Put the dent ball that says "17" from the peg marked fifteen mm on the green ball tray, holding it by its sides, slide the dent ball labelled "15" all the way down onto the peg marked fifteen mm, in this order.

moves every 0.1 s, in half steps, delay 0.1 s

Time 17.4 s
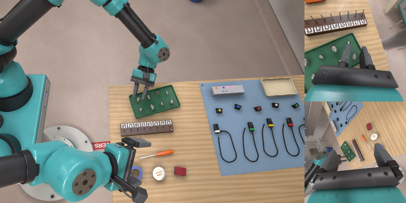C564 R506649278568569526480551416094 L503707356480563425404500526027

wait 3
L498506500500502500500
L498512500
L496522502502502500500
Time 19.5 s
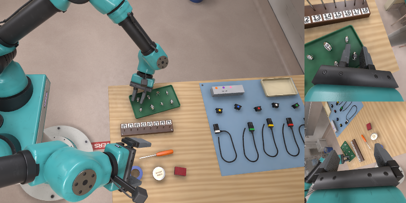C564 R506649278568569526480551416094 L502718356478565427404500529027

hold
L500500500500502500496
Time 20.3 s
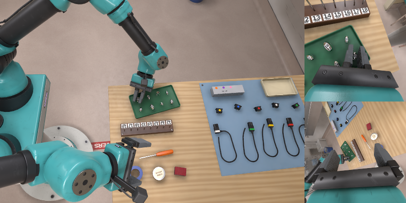C564 R506649278568569526480551416094 L502718356478565427404500529014

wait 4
L500498500
L500494500
L500486500
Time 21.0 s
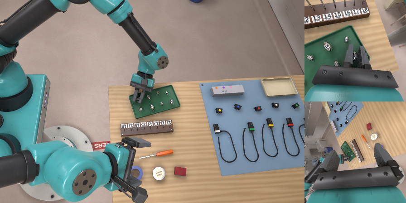C564 R506649278568569526480551416094 L502718356478565427404500529014

L500476500
L500466498502500500500
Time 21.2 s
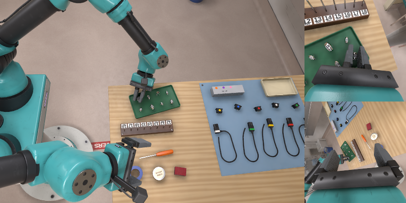C564 R506649278568569526480551416094 L502716356478565427404500529014

L500462494506498500500
L502464490512496498500
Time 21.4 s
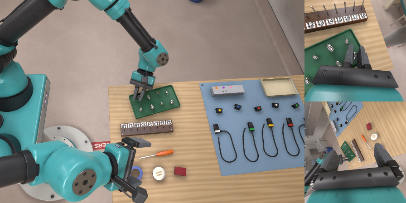C564 R506649278568569526480551416094 L502711356478566429404499529014

L505472482520496499500
L505480476526494497500
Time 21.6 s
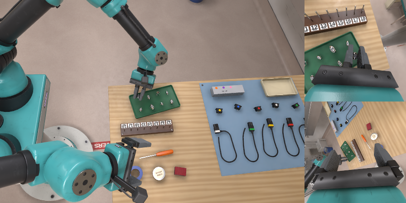C564 R506649278568569526480551416094 L502708355479570432404498527014

L507488472532492497500
L507490472534492497500
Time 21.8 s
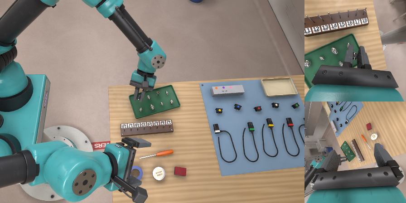C564 R506649279568569526480551416094 L503706351482579442403496524014

L507492470536494495500
L507492472536492495500
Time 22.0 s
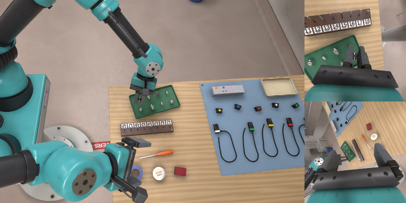C564 R506649279568569526480551416094 L503705348484587453402494521014

L507492472536492497500
L507494472536492497500
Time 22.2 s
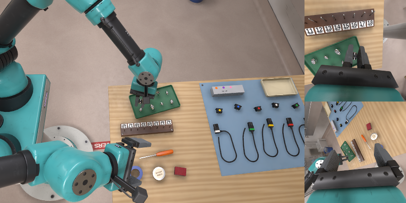C564 R506649279568569526480551416094 L504704345486592464402492517014

L507494470536492495500
L507494472534492495500
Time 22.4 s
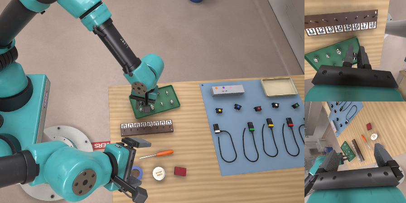C564 R506649278568569526480551416094 L505704342489597477401491513014

L507494472536492497500
L507496472536492497500
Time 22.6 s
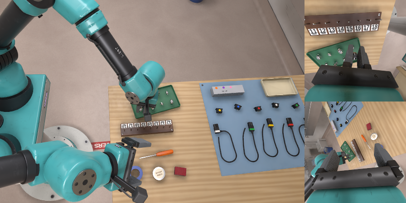C564 R506649278568569526480551416094 L506703339490599490401491509014

L507500472536492495500
L507500474536492495500
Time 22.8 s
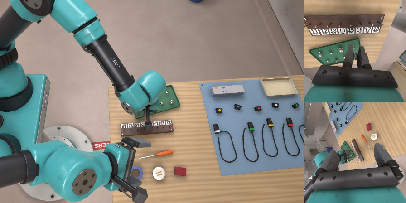C564 R506649278568569526480551416094 L506703336492600504400491504014

L505502474534494497500
L507502474536494497500
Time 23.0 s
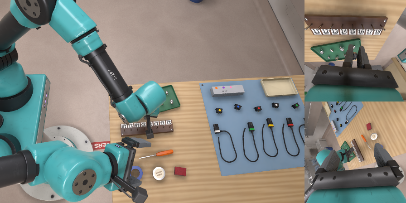C564 R506649278568569526480551416094 L507703334492599514400492502014

L507502474536492497500
L505502476536492497500
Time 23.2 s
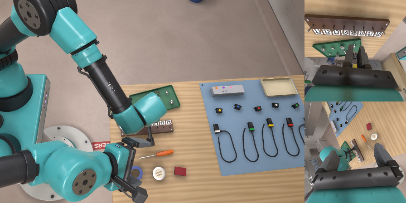C564 R506649278568569526480551416094 L508703330493595530400493497014

L505502476536492497500
L507502474536492495500
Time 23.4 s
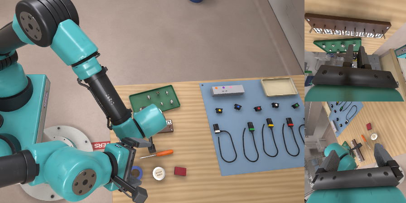C564 R506649278568569526480551416094 L508703328492591540400494494014

L507504476534492495500
L505506480530494497500
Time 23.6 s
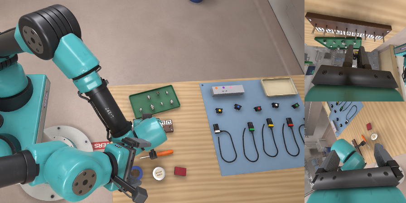C564 R506649278568569526480551416094 L509703326493585552400497490014

L504512486522496499500
L502518490516498498500
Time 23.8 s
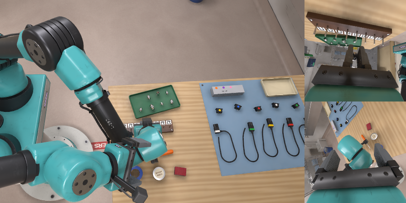C564 R506649278568569526480551416094 L510705323492579561401499488014

L502520494
L500520498502500500500
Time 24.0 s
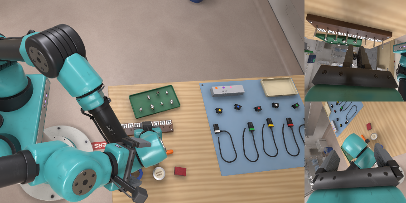C564 R506649278568569526480551416094 L510707323492576564401500488014

L500516500
L500512500
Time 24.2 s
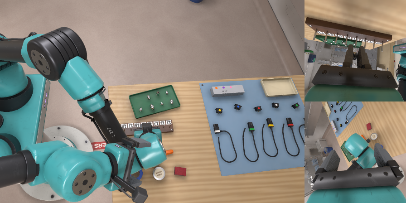C564 R506649278568569526480551416094 L510709323492576564401500487014

hold
hold
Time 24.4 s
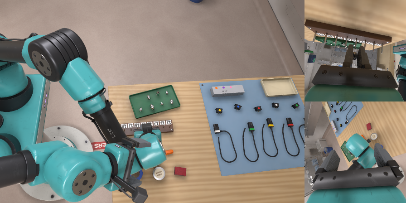C564 R506649278568569526480551416094 L510710323492576564401500487014

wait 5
L500504502
L500506502
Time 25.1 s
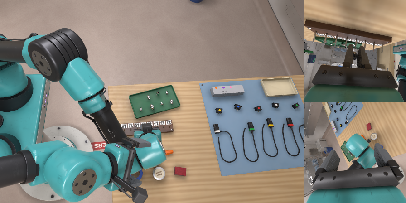C564 R506649278568569526480551416094 L510710323492576564401500487014

L500506502
L500506502
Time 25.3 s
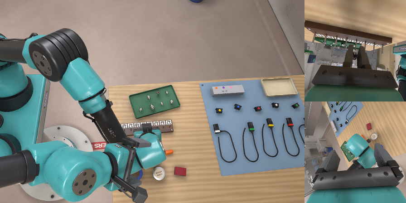C564 R506649278568569526480551416094 L510710323492576564401500487014

L500508502
L500508500
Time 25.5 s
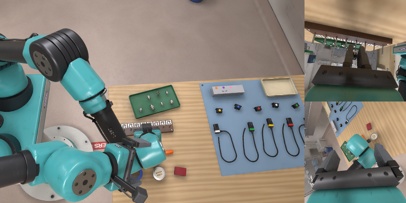C564 R506649278568569526480551416094 L510711323492576564401500487014

L500508500
L500508500
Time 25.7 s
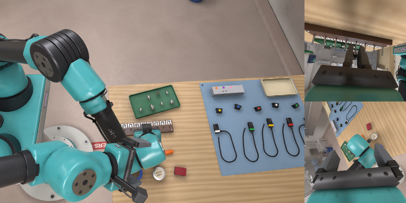C564 R506649278568569526480551416094 L510712323492576564401500487014

L500508500
L500506500
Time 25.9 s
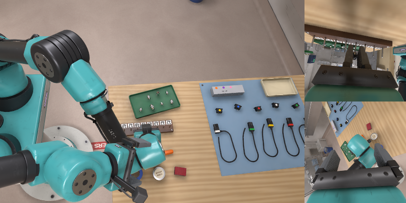C564 R506649278568569526480551416094 L510713323492576564401500487014

hold
hold
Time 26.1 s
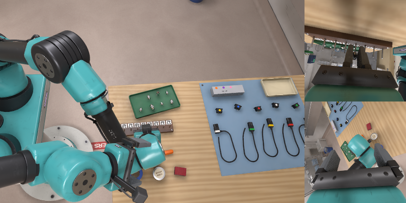C564 R506649278568569526480551416094 L510713323492576564401500487014

hold
L500502500498500500509
L500504500496500500500
L500508498492500500500
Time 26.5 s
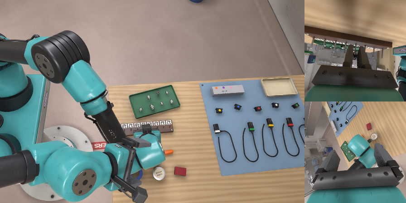C564 R506649278568569526480551416094 L510714323492577564401500487014

L500510498488500500500
L500510498482500497500
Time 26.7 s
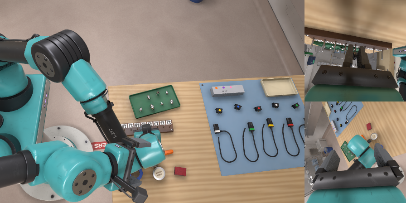C564 R506649278568569526480551416094 L510715323492579561401500487015

L500508498478500497500
L500508498474500497500
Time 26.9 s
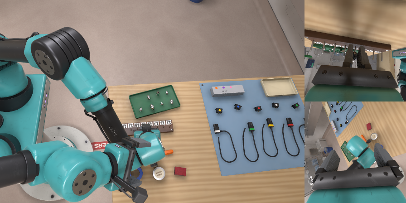C564 R506649278568569526480551416094 L510716323493582557401500487015

L500506498470500495500
L500504498468500495500
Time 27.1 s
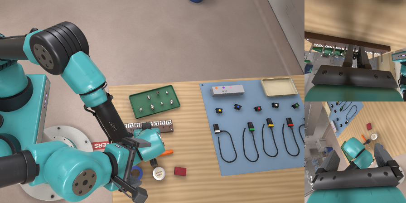C564 R506649278568569526480551416094 L510717322494588546401500487015

L502504498468500497500
L502504498468500497500
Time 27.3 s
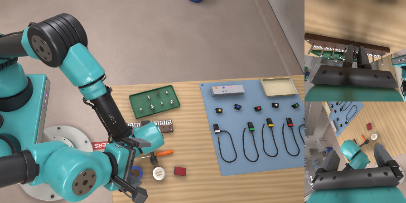C564 R506649278568569526480551416094 L510717322496593535401500487015

L500504498468500497500
L500502498472500497500
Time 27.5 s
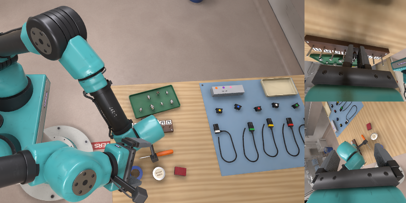C564 R506649278568569526480551416094 L510718322497597524401500487015

L500502498476500497500
L500502500484500498500
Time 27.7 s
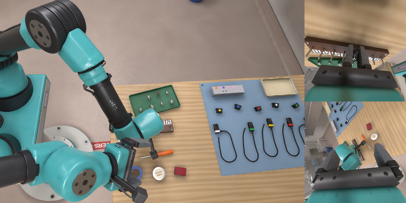C564 R506649278568569526480551416094 L510718322498599514401500487015

L500502500490500498500
hold
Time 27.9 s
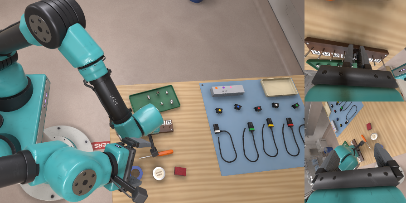C564 R506649278568569526480551416094 L510718322499600508401500487015

L500502500498500500500
hold
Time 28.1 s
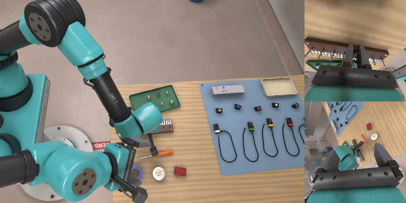C564 R506649278568569526480551416094 L510718322499600507401500487015

hold
L500500500500500500510
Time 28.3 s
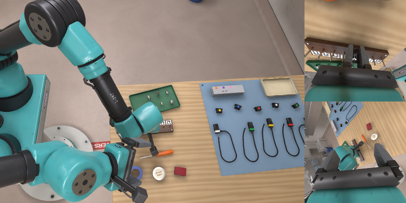C564 R506649278568569526480551416094 L510718322499600507401500487015

L500500500500500500507
hold
